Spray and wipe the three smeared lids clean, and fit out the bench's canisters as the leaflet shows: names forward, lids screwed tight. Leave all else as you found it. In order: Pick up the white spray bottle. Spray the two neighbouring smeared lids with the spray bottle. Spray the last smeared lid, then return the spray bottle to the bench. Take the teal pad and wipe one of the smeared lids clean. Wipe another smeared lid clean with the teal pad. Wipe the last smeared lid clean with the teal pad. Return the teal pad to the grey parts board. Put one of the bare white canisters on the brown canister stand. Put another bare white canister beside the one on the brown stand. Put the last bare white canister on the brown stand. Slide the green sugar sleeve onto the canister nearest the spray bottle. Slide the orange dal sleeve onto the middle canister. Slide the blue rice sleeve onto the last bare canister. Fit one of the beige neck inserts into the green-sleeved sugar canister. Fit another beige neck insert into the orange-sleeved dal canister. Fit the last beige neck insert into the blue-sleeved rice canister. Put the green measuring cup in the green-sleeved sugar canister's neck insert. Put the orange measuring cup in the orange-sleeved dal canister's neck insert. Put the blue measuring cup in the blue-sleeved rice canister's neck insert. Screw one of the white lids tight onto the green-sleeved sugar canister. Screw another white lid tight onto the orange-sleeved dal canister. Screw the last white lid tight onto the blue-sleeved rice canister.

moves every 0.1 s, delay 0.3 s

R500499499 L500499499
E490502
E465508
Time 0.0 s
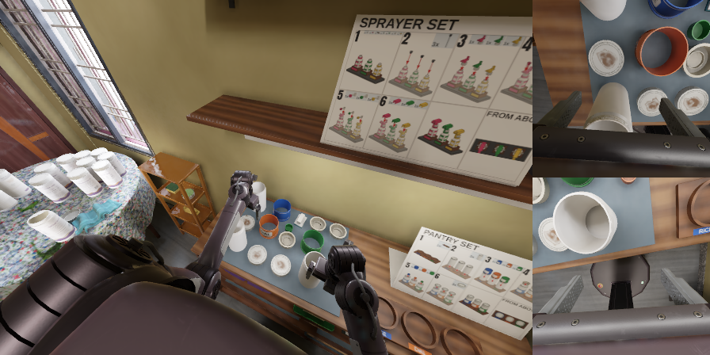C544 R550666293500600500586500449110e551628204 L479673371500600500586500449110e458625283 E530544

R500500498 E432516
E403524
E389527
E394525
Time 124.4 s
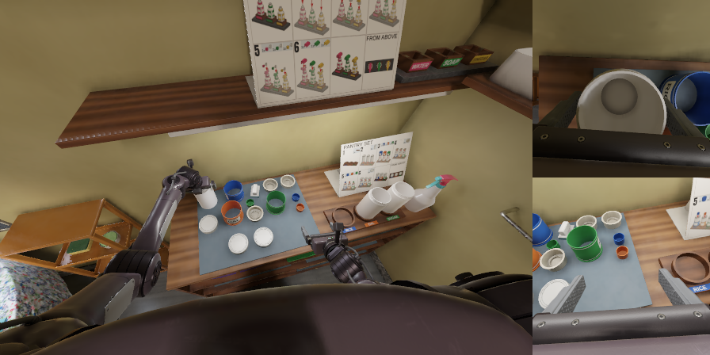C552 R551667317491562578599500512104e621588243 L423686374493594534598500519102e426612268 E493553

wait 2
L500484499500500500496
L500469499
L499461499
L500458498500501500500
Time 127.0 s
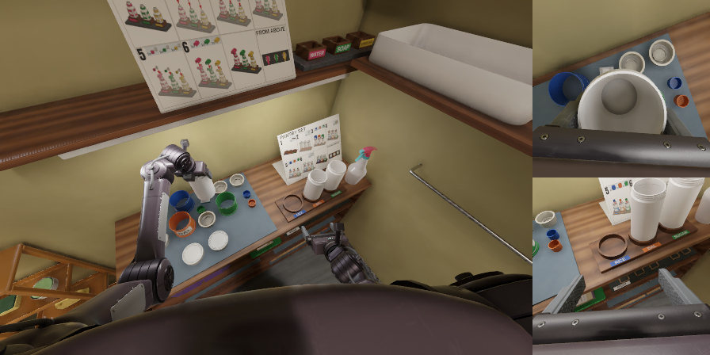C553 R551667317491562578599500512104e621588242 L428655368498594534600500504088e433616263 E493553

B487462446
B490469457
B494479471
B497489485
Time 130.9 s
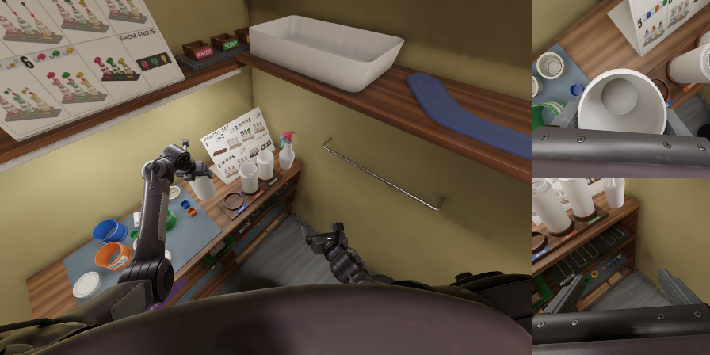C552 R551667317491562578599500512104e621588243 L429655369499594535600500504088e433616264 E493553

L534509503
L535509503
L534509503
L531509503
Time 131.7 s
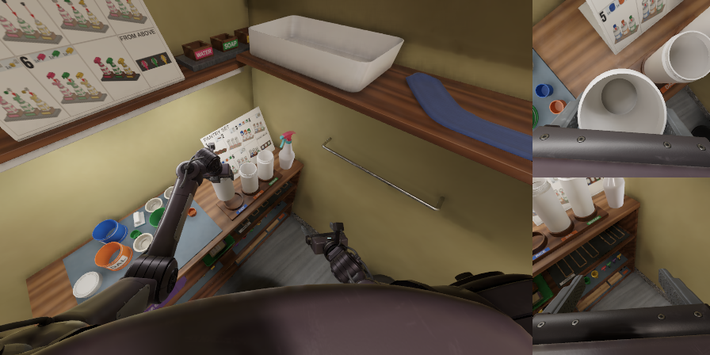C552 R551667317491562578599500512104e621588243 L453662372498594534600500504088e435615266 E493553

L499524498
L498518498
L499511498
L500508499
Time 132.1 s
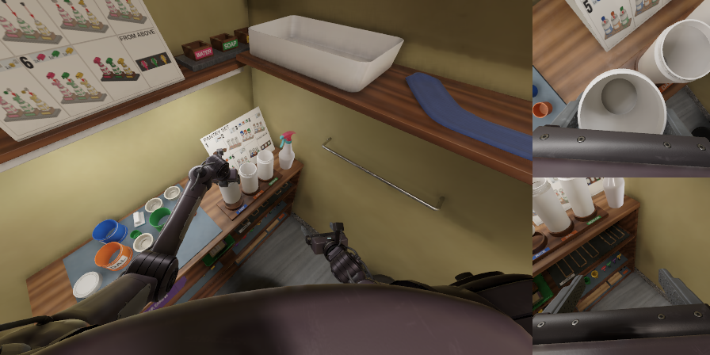C552 R551667317491562578599500512104e621588243 L457672373498594534600500504088e435614267 E493553

L500508499
L500509499
L499508499
L499508498
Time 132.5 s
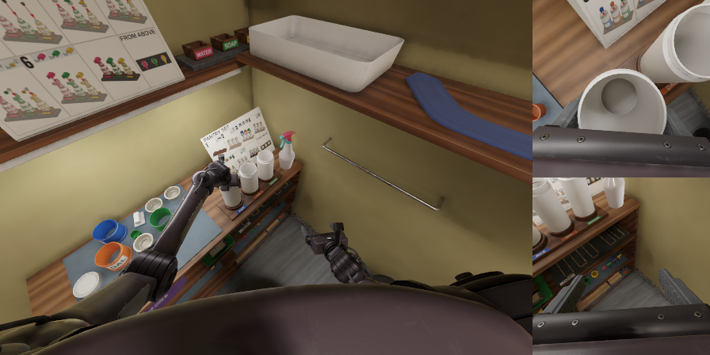C552 R551667317491562578599500512104e621588243 L457678372498594535600500504088e435614267 E493553

L499507499
L499505498
hold
hold
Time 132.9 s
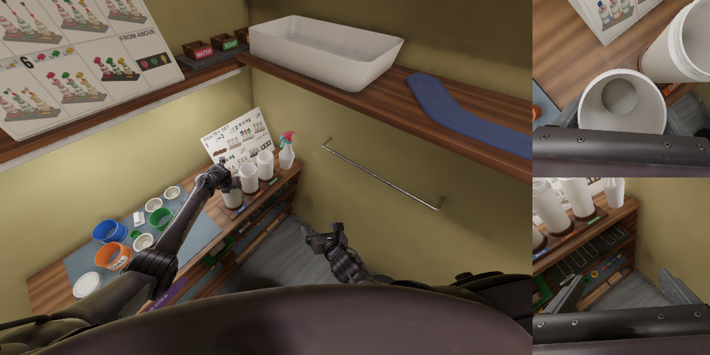C552 R551667317491562578599500512104e621588243 L457682372499594535600500504088e435614268 E493553

L499500499500500500519
hold
hold
hold
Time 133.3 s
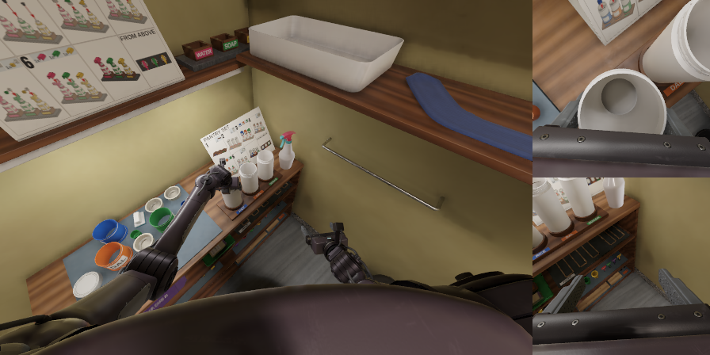C552 R551667317491562578599500512104e621588243 L457684372498594535600500504088e435614268 E493553

hold
hold
L499490498
L500475498
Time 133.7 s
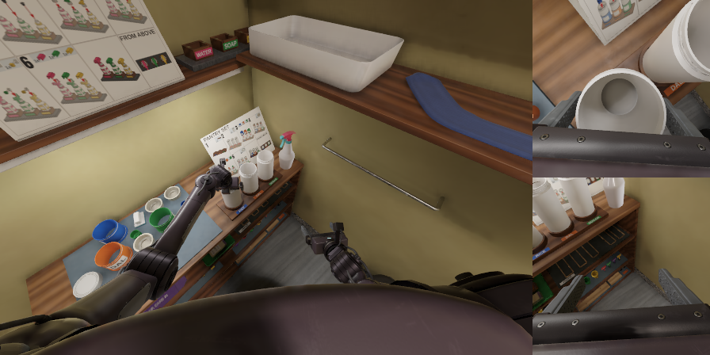C552 R551667317491562578599500512104e621588243 L457684372498594534600500504107e435614268 E493553

L500463499
L499458499
L495461499499498499500
L487469499498493499500
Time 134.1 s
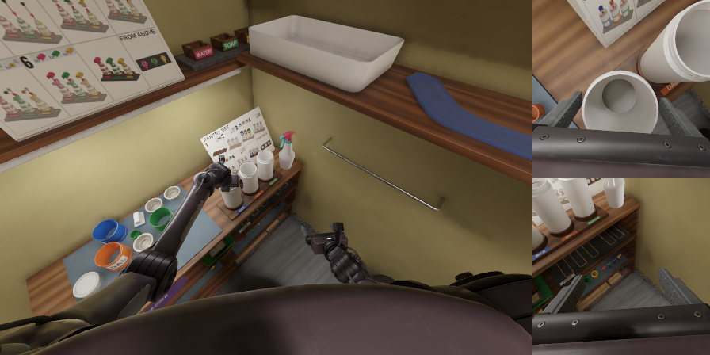C552 R551667317491562578599500512104e621588243 L457677372498594535600500504107e435614267 E493553

L477479499497488500500
L469486498497484500500
R499499499 L464490496497482499500
L463493494497482499500
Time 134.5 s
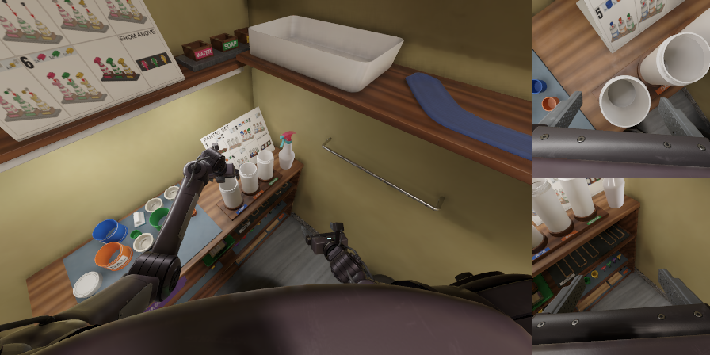C552 R551667318491562578599500512104e621588243 L453662372497594533599500511107e436615267 E493553

L464497493496482499500
L464500491496481499500
L464502490497481498500
L464503489497481498500
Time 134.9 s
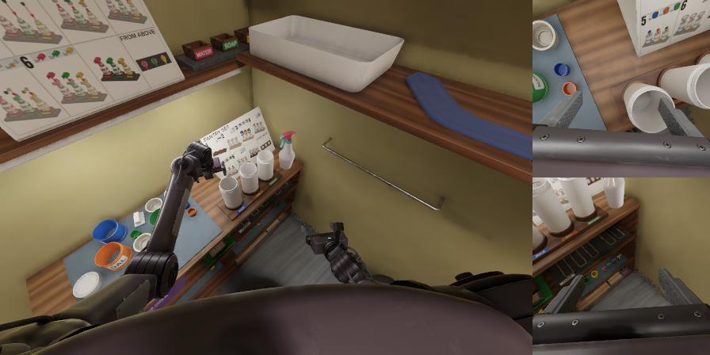C552 R551667317491562578599500512104e621588243 L438658371490596526593500537107e435614267 E493553

L465505488497482498500
L467507488498482498500
L467509487498481498500
L468510486498481498500
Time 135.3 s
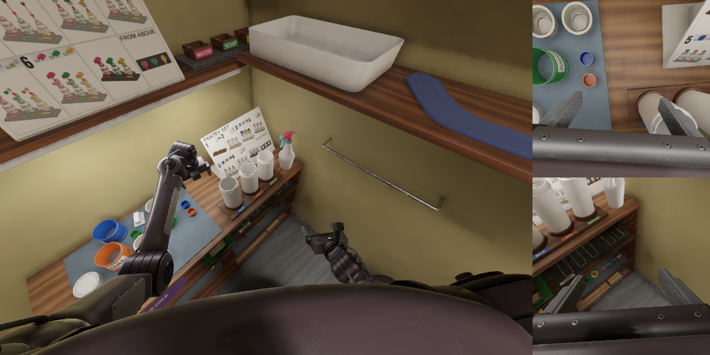C552 R551667317491562578599500512104e621588243 L423659367486598517579500562107e433614268 E493553

L469512485498482497500
L470514485498482497500
L471514484498482497500
L471515484498481497500
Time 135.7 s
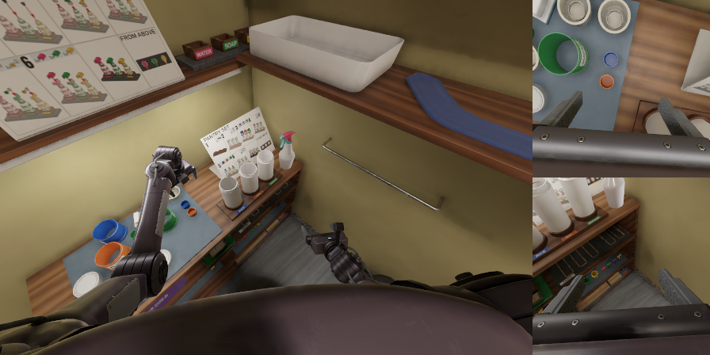C552 R551667317491562578599500512104e621588243 L409664362486599510558500582107e430614267 E493553

L473516484499481497500
L474517484499482497500
L475518483499482496500
L475518484500482496500
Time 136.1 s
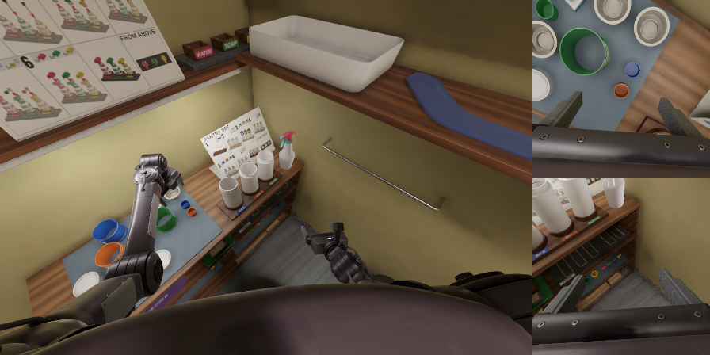C552 R551667317491562578599500512104e621588243 L397670356489599504536500593107e427613266 E493553

L476519484500482497500
L477520484500482497500
L479520484501482497500
L481519484501483497500
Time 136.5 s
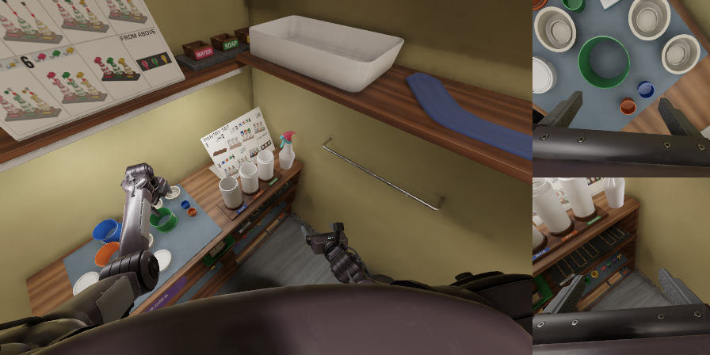C552 R551667317491562578599500512104e621588243 L385679349495600500505500600107e425613266 E493553

L487514488500488498500
L494505494500495499500
hold
L501499499
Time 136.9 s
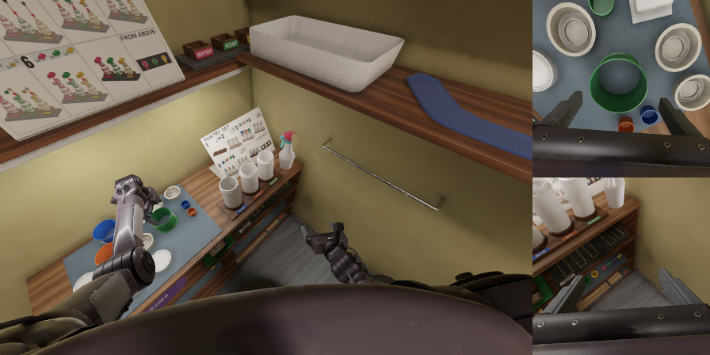C552 R551667317491562578599500512104e621588243 L377687343499600500481500598107e423611267 E493553

hold
L501504499e496498500
L501512498
L500517497
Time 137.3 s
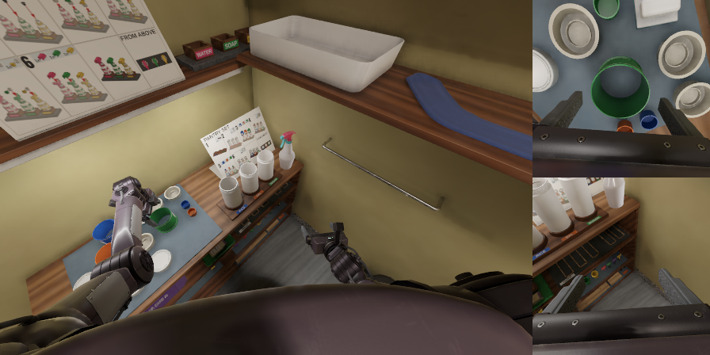C552 R551667317491562578599500512104e621588243 L375689342500600500477500597107e422611268 E493553

L500518499
L500513499
hold
L501500498
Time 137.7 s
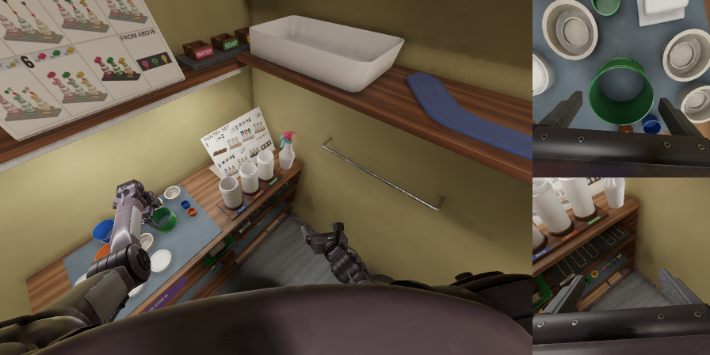C552 R551667318491562578599500512104e621588243 L375695342500600500477500597107e421610268 E493553

L501499498500500500487
hold
hold
hold
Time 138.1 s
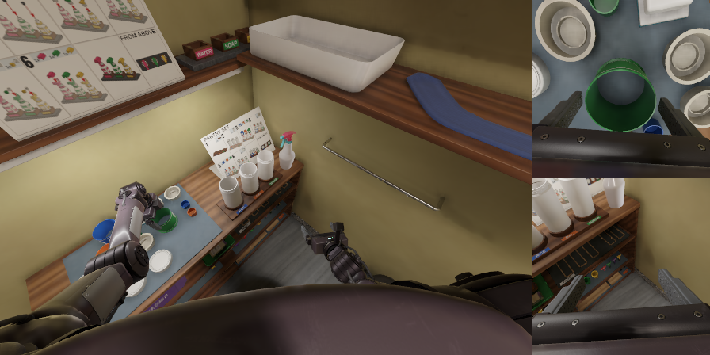C552 R551667317491562578599500512104e621588243 L375697342500600500477500597107e420608270 E493553

hold
hold
hold
hold
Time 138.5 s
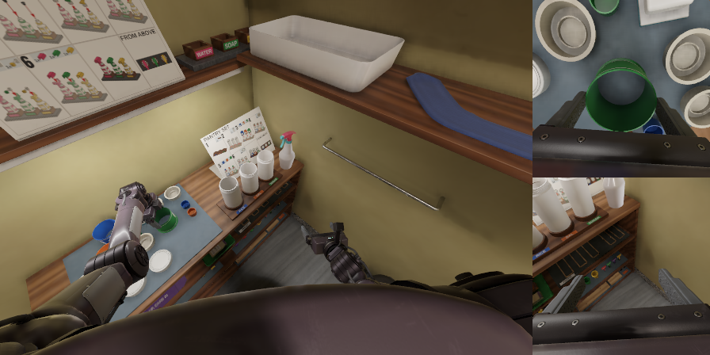C552 R551667317491562578599500512104e621588243 L375697342500600500477500597096e420608270 E493553

hold
L501499499
hold
L502499499
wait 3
L500485498
L502471498500501500500
L511468497501507500500
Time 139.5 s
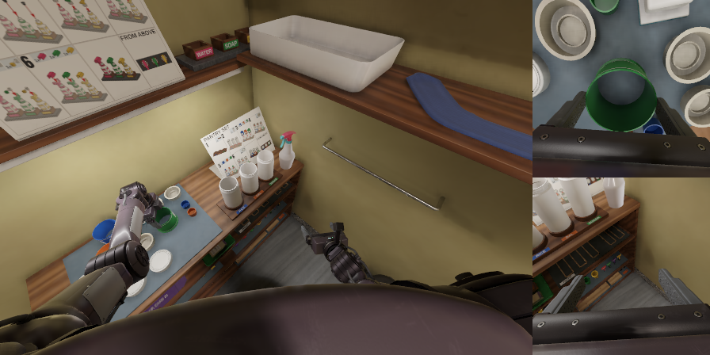C552 R551667317491562578599500512104e621588243 L376697342500600500477500597096e420608270 E493553

L522471495500514500500
L527474495500517500500
L529475498500518500500
L529477500500518500500
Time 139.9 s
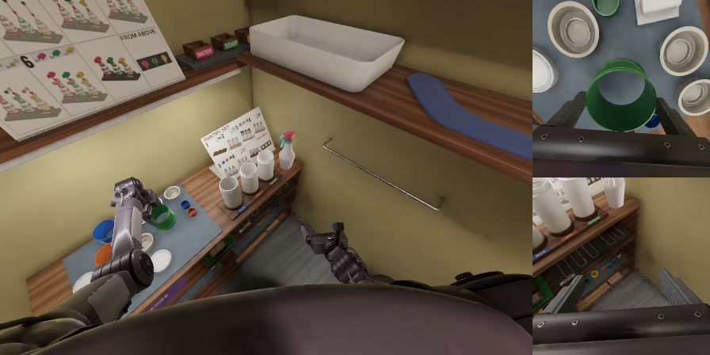C552 R551667317491562578599500512104e621588243 L378688341500600500481500598096e423613265 E493553

L528477503500518500500
L528477505500517500500
L528477506499517500500
L528478508499518500500
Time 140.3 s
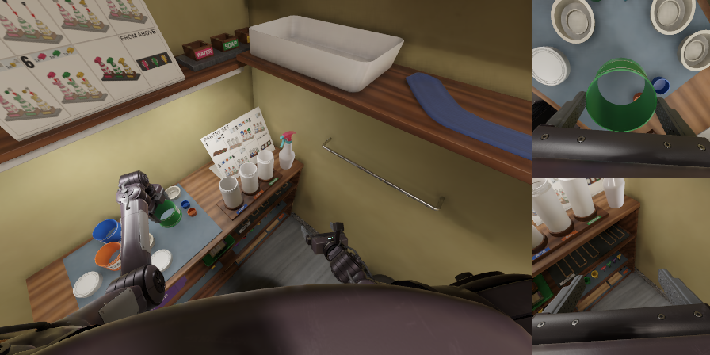C552 R551667318491562578599500512104e621588243 L390677341500600500508500600096e429618259 E493553

L528478510500518500500
L527478512500518499500
L526478513500518499500
L526478515500517500500
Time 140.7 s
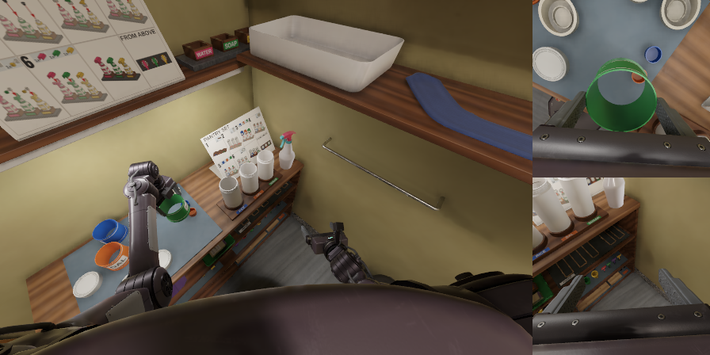C552 R551667318491562578599500512104e621588243 L402667344499600500534500594096e433619259 E493553

L525479516500517500500
L524479518500518500500
L523480519500518500500
L523480520500517499500
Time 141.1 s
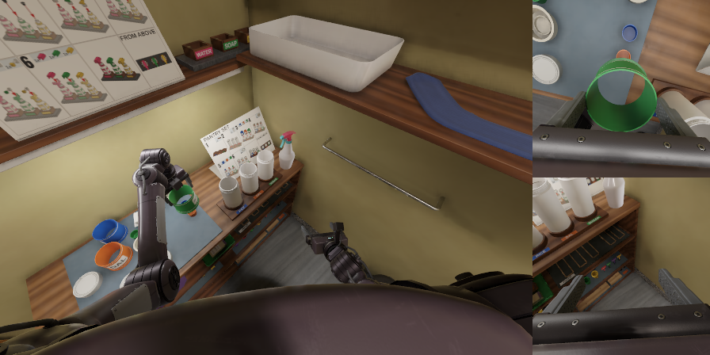C552 R551667318491562578599500512104e621588243 L412659349500600500556500583096e437617263 E493553

L522481521500517499500
L519483520500516500500
L515486518500514500500
L508491510501508500500
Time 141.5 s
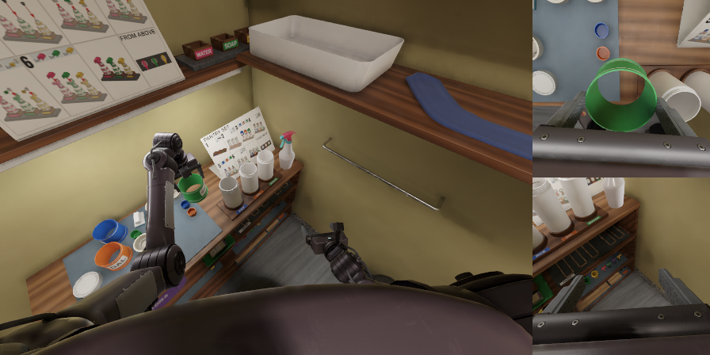C552 R551667317491562578599500512104e621588243 L425649358500600500578500562096e440612271 E493553

L502496502
hold
L498499498500500499500
L499500499
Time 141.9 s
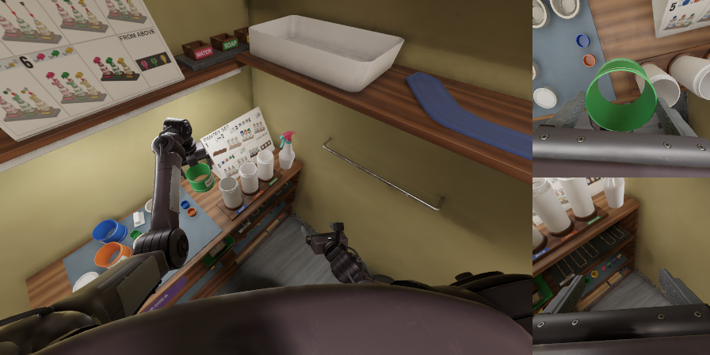C553 R551667317491562578599500512104e621588242 L431643366499600500589501546096e441607278 E493553

hold
B500500499
B504501492
B510502479
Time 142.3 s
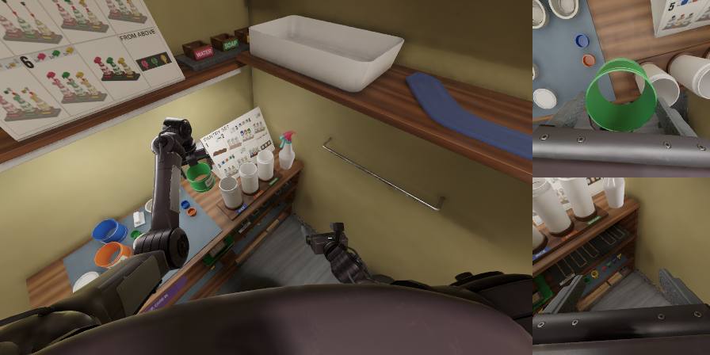C552 R551667317491562578599500512104e621588243 L432643366500600500589500546096e441607279 E493553

B518502463
B525503450
B530504440
B533504434
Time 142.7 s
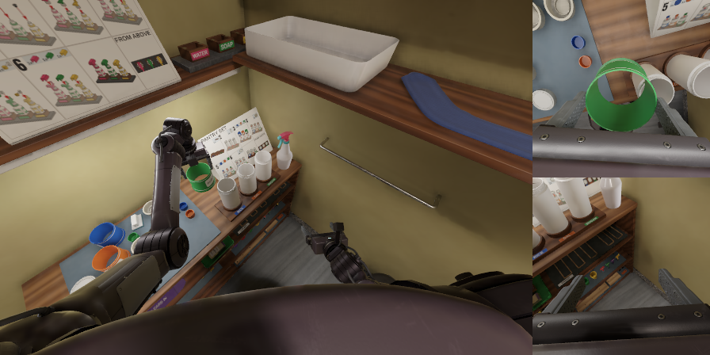C552 R551667318491562578599500512104e621588243 L432643367500600500589500546096e442607281 E493553

B534504430
L500498496 B534504430
B532504433
B529503440
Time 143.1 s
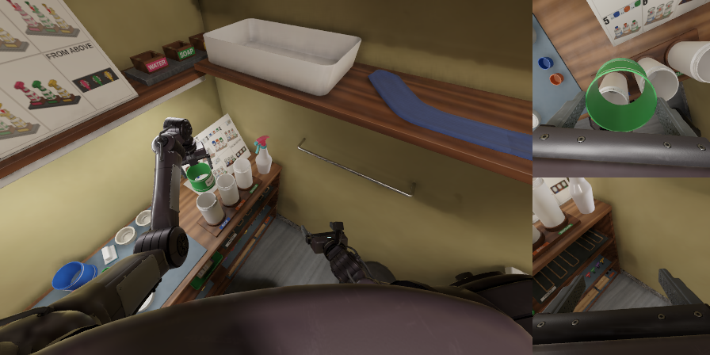C553 R551667318491562578599500511104e621588243 L432644367500600500589500546096e442606279 E493553

B524503450
B518502463
B511502477
B504501491
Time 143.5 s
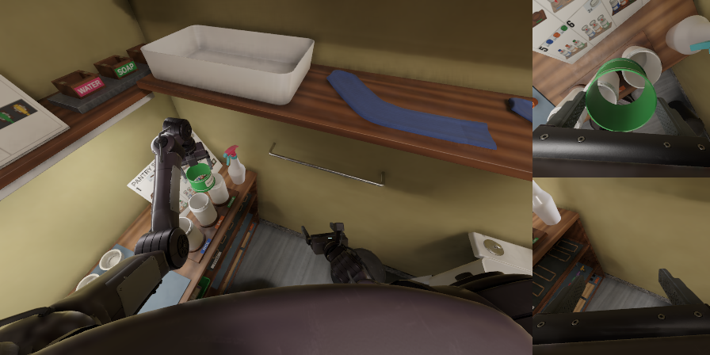C553 R551667317491562578599500512104e621588242 L432643366500600500589500546096e442607278 E493553

hold
hold
hold
hold
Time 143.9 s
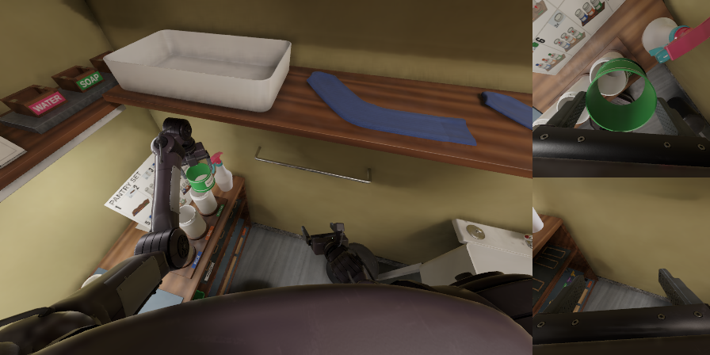C553 R551667316491562578599500512104e621588241 L431643365500600500589500546096e441607277 E493553

R499500501
hold
hold
hold
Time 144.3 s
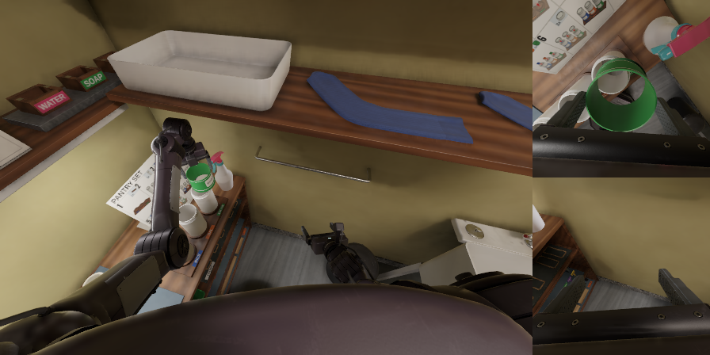C552 R551667318491562578599500512104e621588243 L431643366500600500589500546096e441607279 E493553

hold
hold
L499499498
L498498498
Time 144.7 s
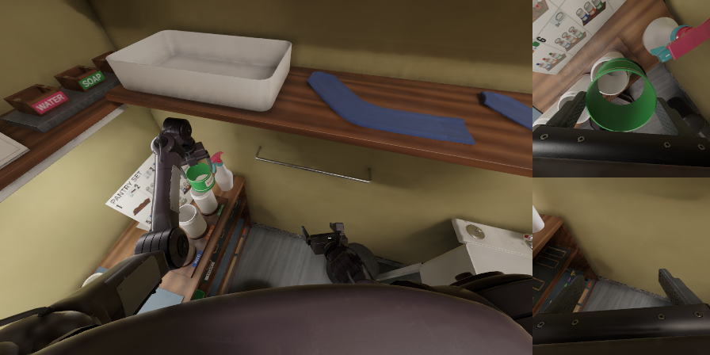C552 R551667317491562578599500512104e621588242 L431643366500600500589500546096e441607278 E493553

L498498498
hold
hold
hold
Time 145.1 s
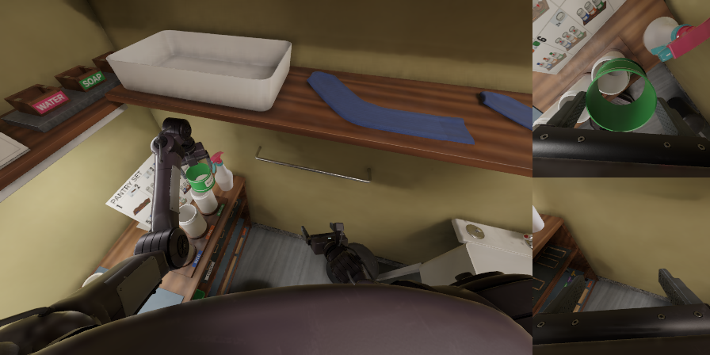C552 R551667317491562578599500512104e621588243 L431643366500600500589500546096e441607278 E493553

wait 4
L491503495
L483507491500499500500
L484511492
L491513495
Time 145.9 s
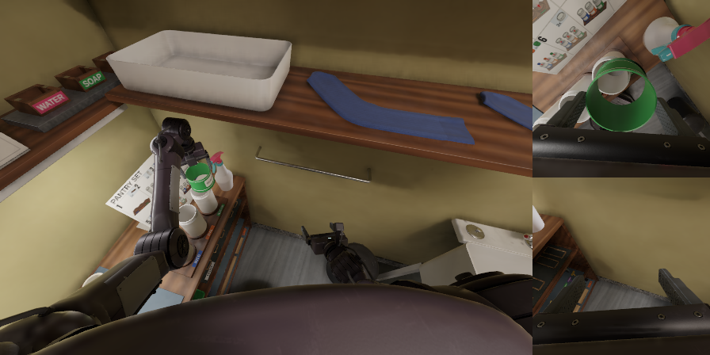C552 R551667317491562578599500512104e621588243 L431643366500600500589500546096e441607278 E493553

L497513497
L499511498
L500509498
L500509499
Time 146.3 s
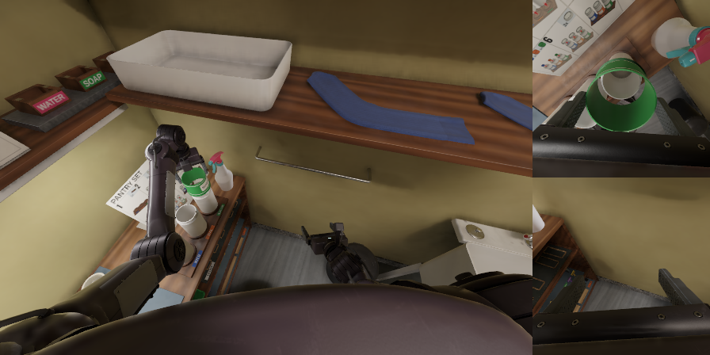C552 R551667317491562578599500512104e621588243 L426648364500600500589500546096e439609276 E493553

L500513499
L499517498
L499525498
L499531499
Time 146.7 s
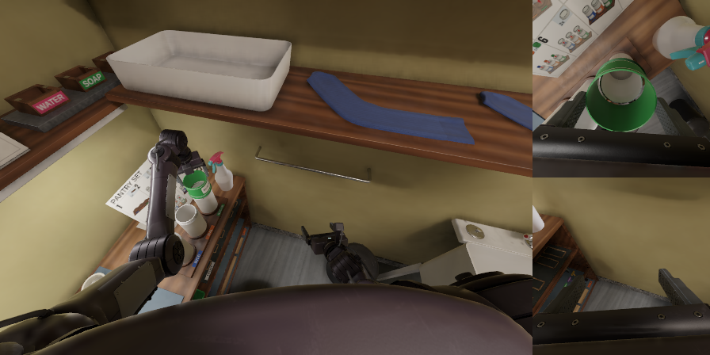C552 R551667317491562578599500512104e621588243 L425653364500600500589500546096e438609275 E493553

L500534499
L500534499
L499534499
L499533499
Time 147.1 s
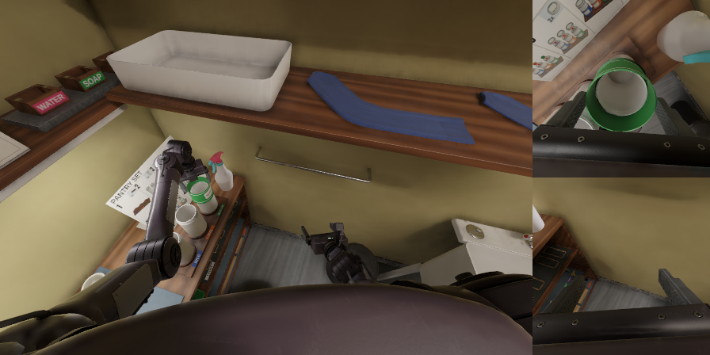C552 R551667317491562578599500512104e621588243 L425665363500600500589500547096e437610274 E493553

L499532498
L500530498
L500521499
L500512499
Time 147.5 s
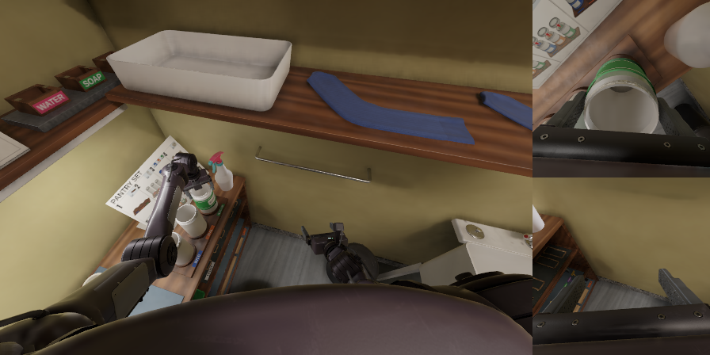C552 R551667317491562578599500512104e621588243 L425681363500600500589500546096e435609275 E493553

L500505499
hold
L500499498
hold
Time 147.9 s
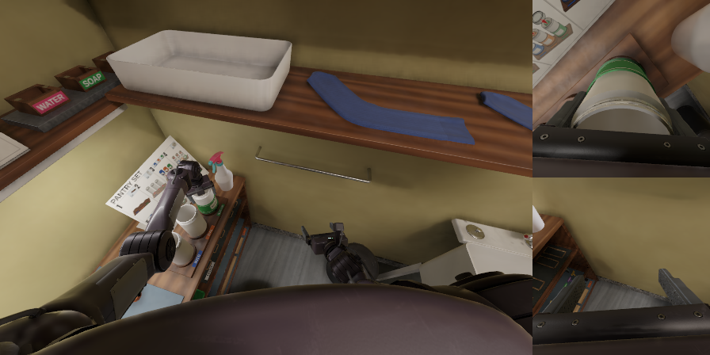C552 R551667317491562578599500512104e621588242 L425690363500600500589500547096e434607278 E493553

hold
hold
L500498499500500500512
hold
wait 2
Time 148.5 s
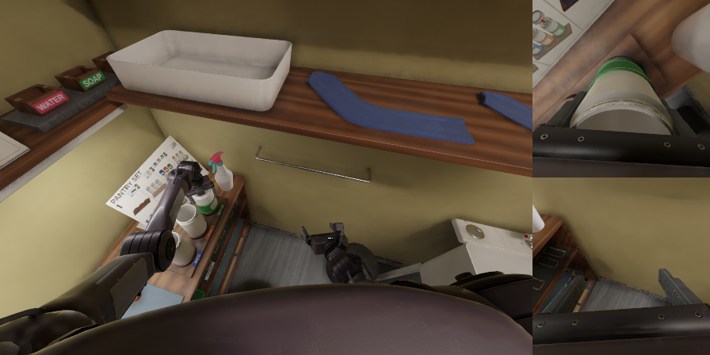C552 R551667317491562578599500512104e621588243 L425690363500600500589500546096e434606278 E493553

hold
hold
L499492498
L499480498
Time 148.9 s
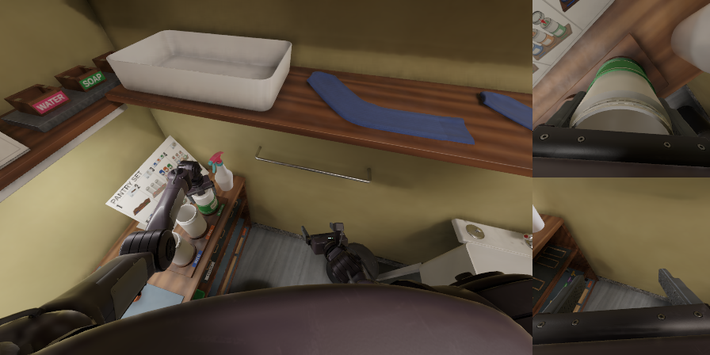C552 R551667317491562578599500512104e621588243 L426689364500600500589500546104e434606278 E493553

L499469498
L500463498
L500461499
L499461499500499500500
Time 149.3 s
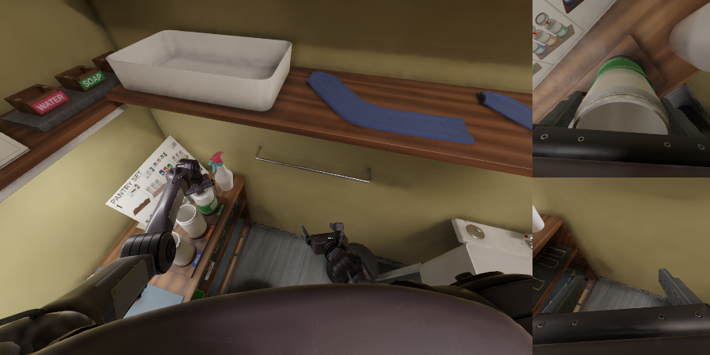C553 R551667317491562578599500512104e621588242 L425686363500600500589500546108e434608276 E493553

L492463500500496500500
L480467501500490500500
L472475501500487500500
L470487499500489500500
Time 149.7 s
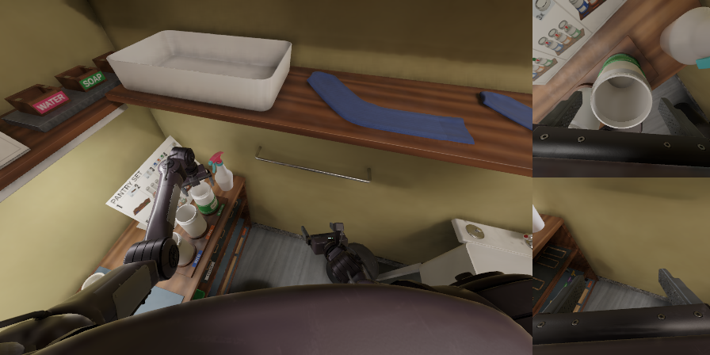C552 R551667317491562578599500512104e621588243 L425669364500600500588500547108e436610274 E493553

L477496498500492500500
L489498498
hold
hold
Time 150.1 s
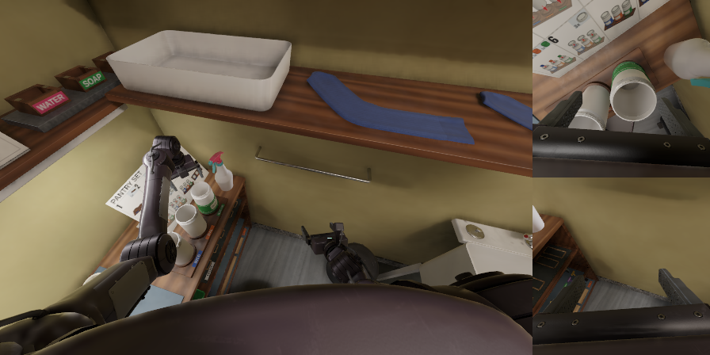C552 R551667317491562578599500512104e621588243 L415659364500600500580500560108e433608275 E493553

hold
hold
hold
L499501499
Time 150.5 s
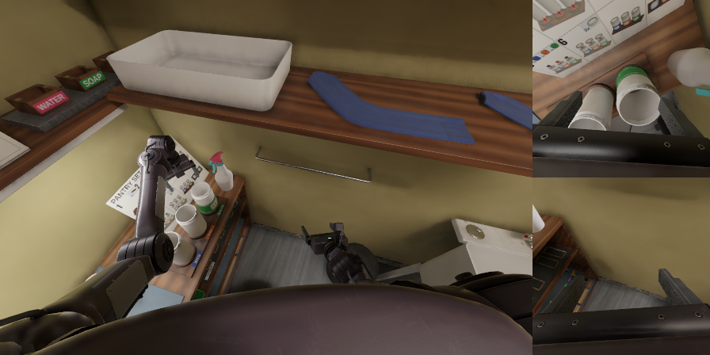C552 R551667317491562578599500512104e621588243 L413658364500600500578500563108e433608276 E493553

hold
hold
hold
B497501503
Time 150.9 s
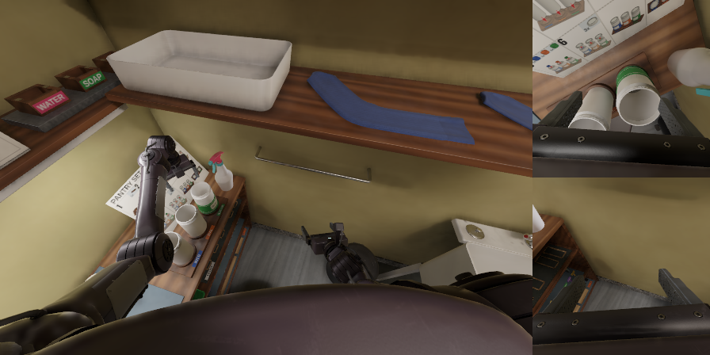C552 R551667317491562578599500512104e621588243 L413659364500600500578500563108e433608276 E493553

B490504513
B480508526
L498498495500500499500 B470512539
L497498494 B462515551
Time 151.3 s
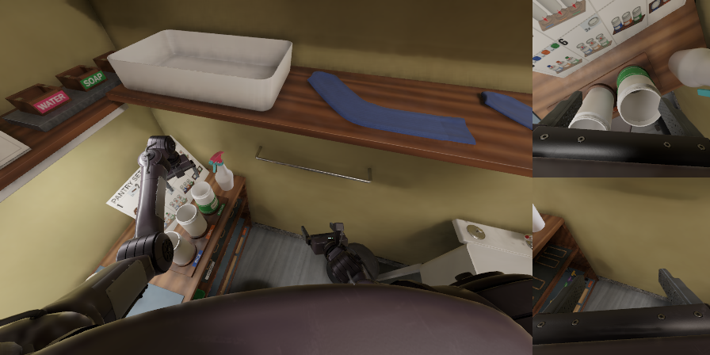C553 R551667317491562578599500512104e621588242 L412659364499600500578500563108e432608276 E493553

B454517560
B449519567
B445520571
B444520574
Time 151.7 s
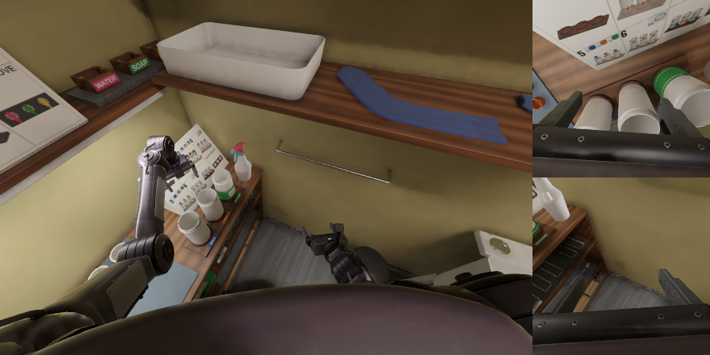C553 R550667316491562578599500512104e622588241 L412659363500600500578500563108e435608278 E493553

B445520573
B448519569
B452518563
B458515555
